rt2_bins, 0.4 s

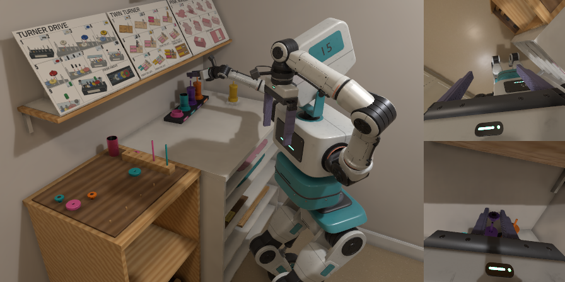R 271 -925 209, 48 -84 -26, -87 -49 0, 33. L 275 133 351, 0 0 -100, 0 -100 0, 128. Base. Camera 789 1044 876, -27 -83 -48, -95 31 0

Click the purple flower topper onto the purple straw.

0 129 126 126 128 128 128 211 128 128 128 128 128 128 0 128 128 128
